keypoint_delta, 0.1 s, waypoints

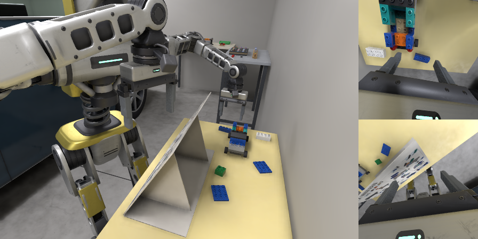R -60 211 437, 0 100 0, -71 0 -71, 110. L 254 422 885, 0 100 -1, -90 0 44, 84. Base. Camera 532, 1 45 89, 100 -3 0

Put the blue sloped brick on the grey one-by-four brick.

R501501500 L496557542502499509496500497 B500500500
